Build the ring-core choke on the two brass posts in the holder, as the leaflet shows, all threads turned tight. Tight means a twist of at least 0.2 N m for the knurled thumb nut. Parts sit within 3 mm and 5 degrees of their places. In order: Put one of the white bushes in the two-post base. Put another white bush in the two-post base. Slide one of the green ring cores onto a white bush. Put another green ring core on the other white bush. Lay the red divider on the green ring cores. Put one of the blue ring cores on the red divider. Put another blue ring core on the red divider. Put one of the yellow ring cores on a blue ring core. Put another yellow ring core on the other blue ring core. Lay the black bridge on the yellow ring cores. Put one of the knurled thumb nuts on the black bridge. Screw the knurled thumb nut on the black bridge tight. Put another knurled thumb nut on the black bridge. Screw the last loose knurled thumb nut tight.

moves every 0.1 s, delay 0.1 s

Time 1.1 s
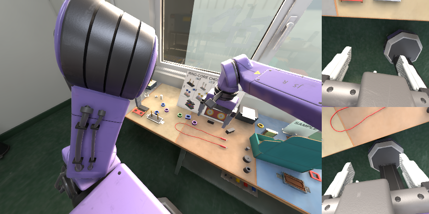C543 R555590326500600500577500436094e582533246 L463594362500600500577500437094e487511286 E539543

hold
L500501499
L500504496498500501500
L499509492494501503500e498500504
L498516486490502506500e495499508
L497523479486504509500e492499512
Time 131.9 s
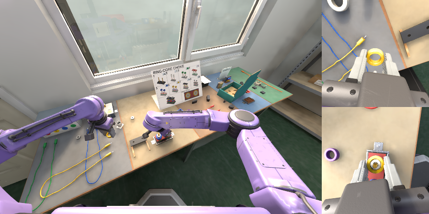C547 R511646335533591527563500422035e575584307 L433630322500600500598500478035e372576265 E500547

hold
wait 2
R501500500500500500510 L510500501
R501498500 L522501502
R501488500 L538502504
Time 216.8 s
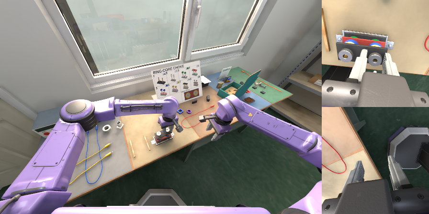C547 R568630322500600500518500402051e629581264 L511643335500600500593500537033e432573309 E500547

hold
L500500499500523500467
Re500499500 L500500500500547500500e498513500
L500500500500566500500
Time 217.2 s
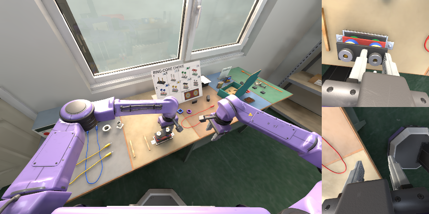C547 R568630322500600500518500402051e629581264 L511642335500600500594500533032e432573309 E500547

L500500500500573500500e497523499
L500500500500575500500
L500500500500576500500e500522499
L500500500500576500500e499521498
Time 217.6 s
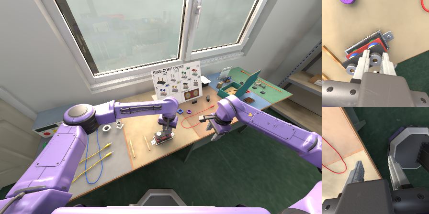C547 R568630322500600500518500402051e629581264 L511643335500600500592500461025e431579309 E500547

L500500500500576500500e501522498
L500500500500577500500
L500500500500577500500e501520497
L500500500500577500500
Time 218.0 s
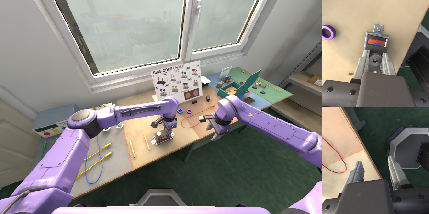C547 R568630322500600500518500402051e629581264 L511643335500600500533500406025e431585308 E500547

L500500500500576500500e502521496
L500500500500576500500
L500500500500576500500e502520495
L500500500500577500500e503520495
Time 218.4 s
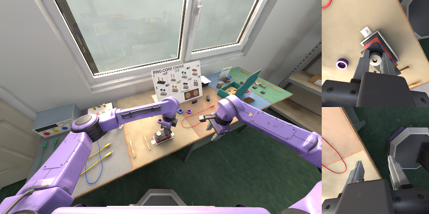C547 R568630322500600500518500402051e629581264 L511643335500600500452500412025e432591307 E500547

L500500500500577500500
L500500500500577500500e504519494
L500500500500577500500
L500500500500577500500e505520493
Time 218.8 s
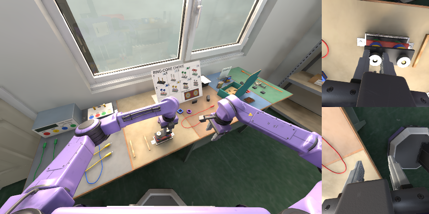C547 R568630322500600500518500402051e629581264 L511643335500600500403500477025e433597306 E500547

L500500500500576500500
L500500500500576500500e506519493
L500500500500576500500
L500500500500577500500e507518492
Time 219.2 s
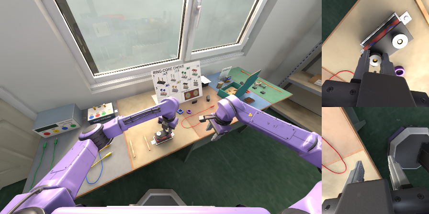C547 R568630322500600500518500402051e629581264 L511643334500600500418500557025e434602304 E500547

L500500500500569500510
L500500500500530500508e503508496
L500500500500485500500
L500500500500450500500e495489505
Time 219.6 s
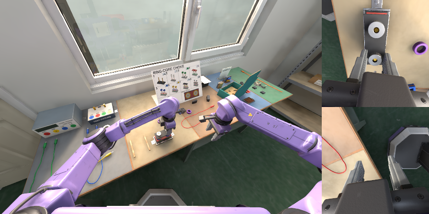C547 R568630322500600500518500402051e629581264 L511643335500600500476500597033e436607302 E500547

L500500500500432500500e494486506
L500500500500426500500
L500500500500424500500e494484506
L500500500500424500500
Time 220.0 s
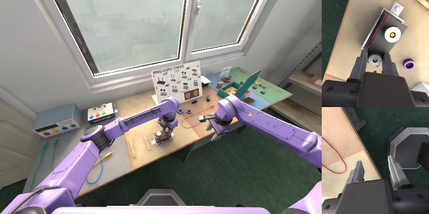C547 R568630322500600500518500402051e629581264 L511643335500600500425500566033e435603303 E500547

L499499500500424499500e495486505
L499499500500423499500
L500499500500423500500e497483505
L500499500500423500500e497482505
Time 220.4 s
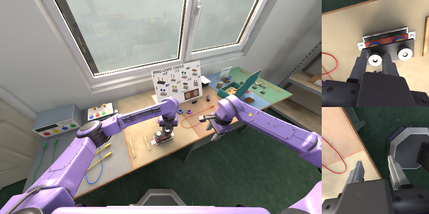C547 R568630322500600500518500402051e629581264 L511643335500600500401500488033e433598305 E500547

L500500500500424500500
L500500500500424500500e497483504
L500500500500424500500
L500500500500423499500e497483503
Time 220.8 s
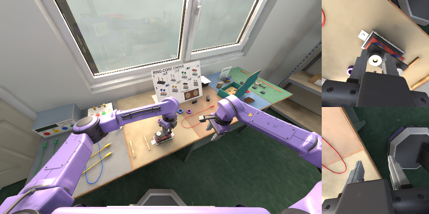C547 R568630322500600500518500402051e629581264 L511643335500600500442500418033e432592307 E500547

L499499500500423499500e498483503
L500499500500423499500
L500500500499424500500e501480503
L500500500499424500500e500482502
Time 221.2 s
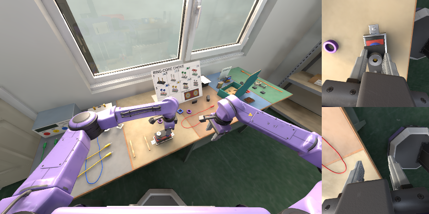C547 R568630322500600500518500402051e629581264 L511643335500600501522500403033e431586308 E500547

L500500500499424500500
L500499500500423500500e500482501
L499499500500423500500
L500499500500423500500e501481501
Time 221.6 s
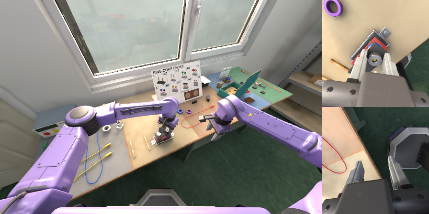C547 R568630322500600500518500402051e629581264 L511643335500600500587500451033e432580309 E500547

L500500500500427500500
L500500500500447500500
L500500500500469500500
hold
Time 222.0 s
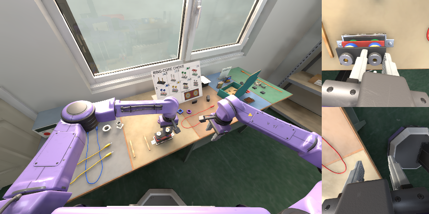C547 R568631322500600500518500402051e629581264 L511643335500600500596500527033e433573309 E500547

hold
hold
hold
L500499499500524500467e497510500
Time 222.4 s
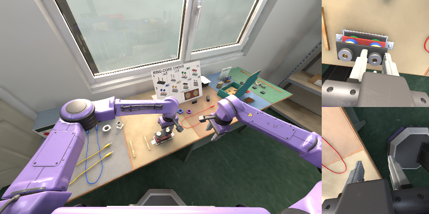C547 R568630322500600500518500402051e629581264 L511643335500600500593500538033e433572309 E500547

L500500499500547500500
L500500500500566500500e495522499
L500500500500573500500
L500500500500575500500e498521499
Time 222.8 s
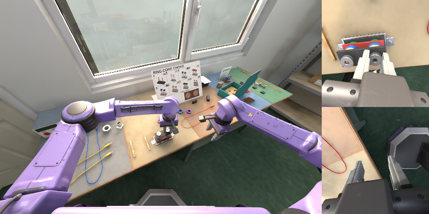C547 R568630322500600500518500402051e629581264 L511643334500600500600500501025e432575309 E500547

L500500500500576500500e497521498
L500500500500576500500e499522498
L500500500500576500500
L499500500500576500500e499521497
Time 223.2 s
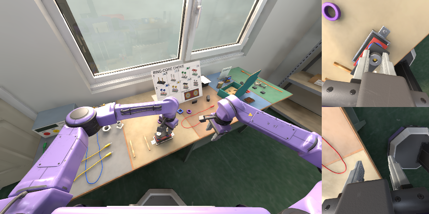C547 R568630322500600500518500402051e629581264 L511643334500600500568500427025e431582308 E500547

L499500500500577500500
L500500500500577500500e500521496
L500500500500577500500e502520496
L500500500500577500500e503520496
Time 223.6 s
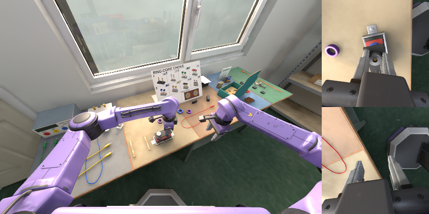C547 R568630322500600500518500402051e629581264 L511643335500600500491500400025e431588308 E500547

L500500500500577500500e503519496
L500500500500576500500e503519495
L500500500500576500500
L500500500500576500500e504517495
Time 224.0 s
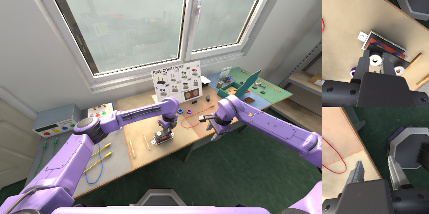C547 R568630322500600500518500402051e629581264 L511643335500600500420500440025e432594306 E500547

L500500500500577500500e504518494
L500500500500577500500e505519494
L500500500500577500500e505518494
L500500500500577500500e506518493
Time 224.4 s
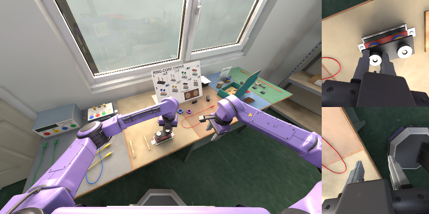C547 R568630322500600500518500402051e629581264 L511643335500600500402500519025e433600305 E500547

L500500500500576500500
L500500500500576500500e507516493
L500500500500569500510
L500500500500530500508e503508496
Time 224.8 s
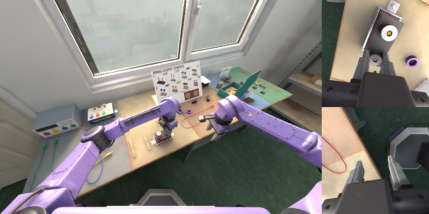C547 R568630322500600500518500402051e629581264 L511643335500600500448500586025e435605303 E500547

L500500500500485500500
L500500500500450500500e495491504
L499500500500432500500e494487506
L499500500500426500500
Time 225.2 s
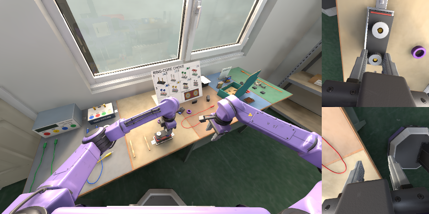C547 R568631322500600500518500402051e629581264 L511643335500600500456500590033e436606302 E500547

L500499500500424500500e494484506
L500499500500424500500
L500499500500424500500e495484505
L500500500500423500500
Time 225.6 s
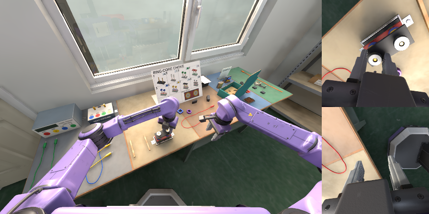C547 R568630322500600500518500402051e629581264 L511643335500600500404500529033e434600304 E500547

L500500500500423500500e496483505
L500500500500423500500e497483505
L500499500500424500500
L500499500500424500500e498483504
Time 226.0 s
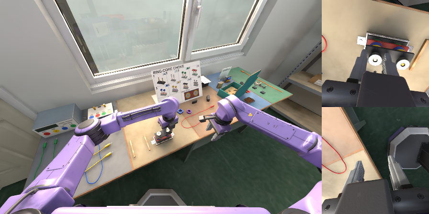C547 R568630322500600500518500402051e629581264 L511643335500600500414500448033e432595306 E500547

L500499500500424499500
L499500500500423499500e497484503
L499500500500423500500
L500500499500423500500e500482503
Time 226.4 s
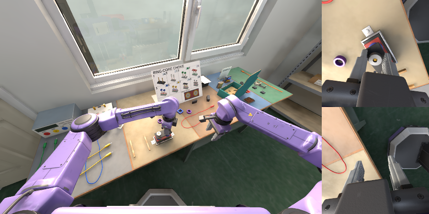C547 R568630322500600500518500402051e629581264 L511643335500600500481500402033e431589307 E500547

L500499500500424500500
L500499500500424500500e500482502
L500499500500424499500
L500500500500423499500e500483501
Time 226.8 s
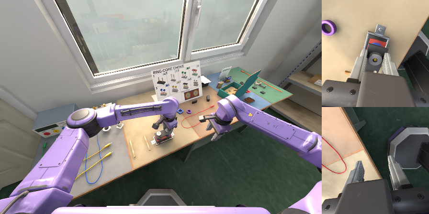C547 R568630322500600500518500402051e629581264 L511643335500600501560501420033e431582308 E500547

L500500500500423499500
L500500500499423500500e502482501
L499500500499427500500
L499500500500447500500
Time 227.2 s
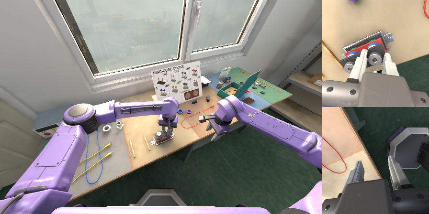C547 R568631322500600500518500402051e629581264 L511643335500600500600500491033e432577309 E500547

L500499500500469500500
hold
hold
hold
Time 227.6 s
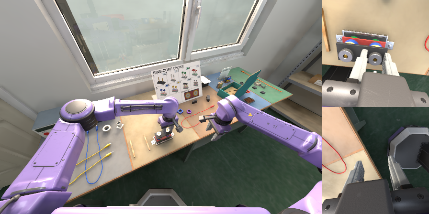C547 R568630322500600500518500402051e629581264 L511643335500600500593500537033e433572309 E500547

hold
L500500500500524500467e497511500
L500500500500547500500
L499500500500566500500e495522499
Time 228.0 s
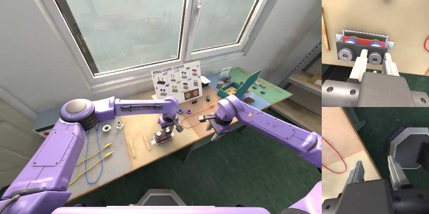C547 R568630322500600500518500402051e629581264 L511643335500600500594500534033e433572309 E500547

Re499502501 L500500500500573500500
L500500500500575500500
L500500500500576500500e497521498
L500500500500576500500
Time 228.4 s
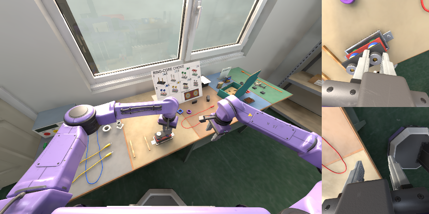C547 R568631322500600500518500402051e629581264 L511643335500600500592500461025e432579309 E500547

L500500500500577500500e500519498
L500500500500577500500e500521497
L500500500500577500500
L500500500500577500500e501521496
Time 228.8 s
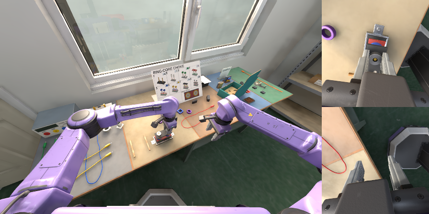C547 R568630322500600500518500402051e629582264 L511642335500600500533500405025e431585308 E500547

L500500500500576500500
L500500500500576500500e503520496
L500500500500577500500
L500500500500577500500e503520495
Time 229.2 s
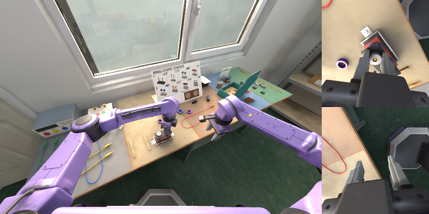C547 R568630322500600500518500402051e629582264 L511643335500600500452500412025e432591307 E500547

L500500500500575500500
L500500500500562500500e503517495
L500500500500547500500
L500500500500535500500
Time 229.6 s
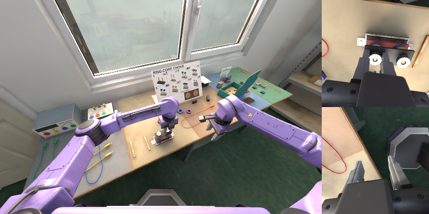C547 R568630322500600500518500402051e629582264 L511643335500600500404500473025e433597306 E500547

L500500500500529500500
L500500499500526500500e501506498
L499500500500526500500
L499500500500526500500
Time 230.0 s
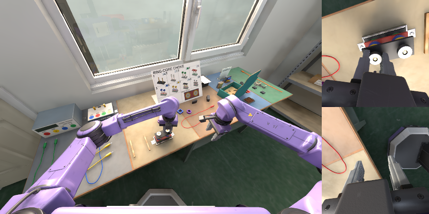C547 R568630322500600500518500402051e629582264 L511643335500600500400500508024e433599305 E500547

L500500500500500500500e500500500
hold
hold
hold
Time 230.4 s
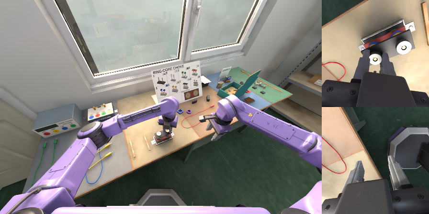C547 R568630322500600500518500402051e629582264 L511643335500600500402500520024e433599305 E500547

hold
L500500499500500500500
L500500499500507500500
L500500499500515500500
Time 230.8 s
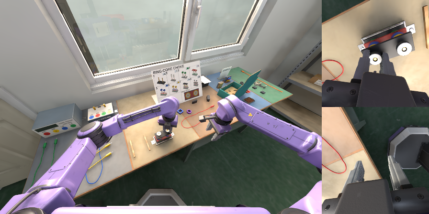C547 R568630322500600500518500402051e629582264 L511643335500600500401500516024e433599305 E500547

L500500500500521500500
L500500500500523500500e502508497
L500500500500518500500
hold
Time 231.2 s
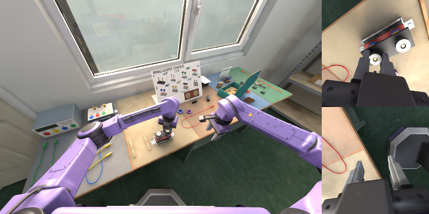C547 R568630322500600500518500402051e629582264 L511643335500600500406500533024e434600305 E500547

hold
hold
hold
hold
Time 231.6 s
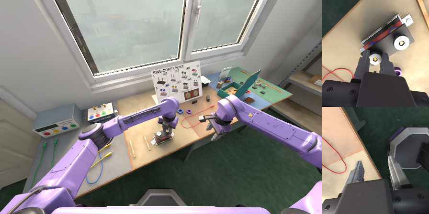C547 R568630322500600500518500402051e629582264 L511643335500600500409500541024e434601304 E500547

L500500500500501500514
hold
hold
hold
L499494500
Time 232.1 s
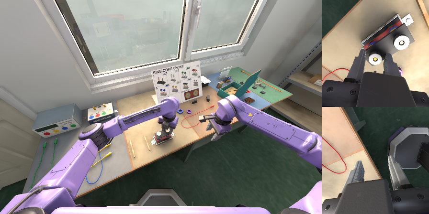C547 R568630322500600500518500402051e629582264 L511643335500600500409500541038e434601304 E500547

L499485499
L496480498500493500500
L491483496500481500500
L484489493500468500500e481486502
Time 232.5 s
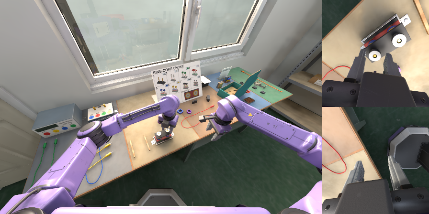C547 R568630322500600500518500402051e629582264 L511639334500600500408500538038e433599305 E500547

L479494490500459500500e475488500
L475498489500456500500e471489498
L474500488500455500500e470488497
L477503489499459500500e473490496
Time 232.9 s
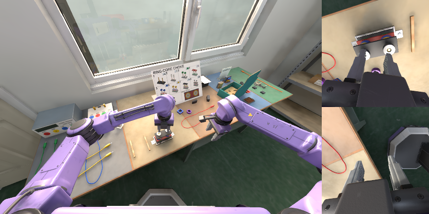C547 R568630322500600500518500402051e629582264 L504637332500600501400500497038e426595305 E500547

L482505491499465500500e479494496
L488511494499475500500
L494516497
L498517499500494500462
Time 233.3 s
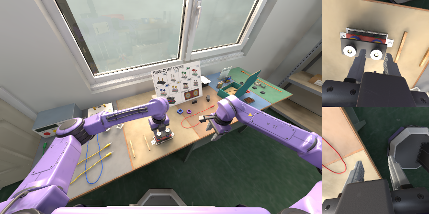C547 R568630322500600500518500402051e629582264 L499639329500600500408500461038e419592304 E500547

L499512500
hold
hold
hold
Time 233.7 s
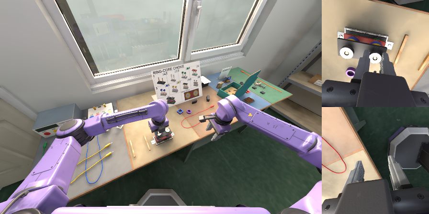C547 R568630322500600501518501402051e629582264 L498641329500600501409501458024e418594304 E500547

hold
L500505500499509500500
L500505500499518501500e502509498
L500505500500525501500
L500505500500527500500
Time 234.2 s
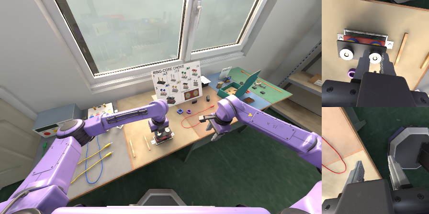C547 R568630322500600501518500402051e629582264 L498641329500600500406500467024e418594304 E500547

L500505500500521500500
hold
hold
L500505500499504500500
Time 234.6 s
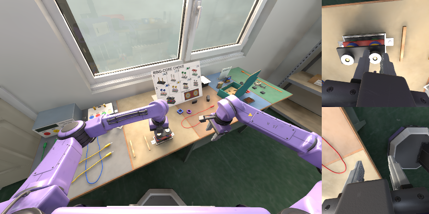C547 R568630322500600501518500402051e629582264 L498641329500600500401500485025e419596303 E500547

hold
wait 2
L500502500500502500500
L500500500500502500512
hold
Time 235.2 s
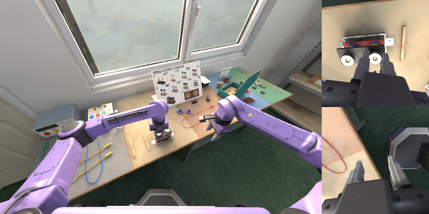C547 R568630322500600501518500402051e629582264 L498641329500600500401500487025e419596303 E500547

hold
hold
L499497499500500500503
L495491496
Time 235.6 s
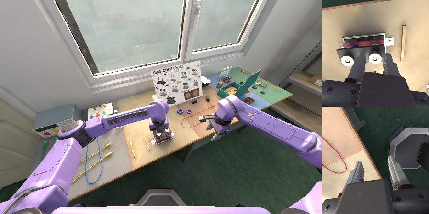C547 R568630322500600500518500402051e629582264 L498642329500600500401500488037e419596303 E500547

L488484492500500500506
L476478482e474488494
L464476471500500500506e462486488
L454477464e453486481
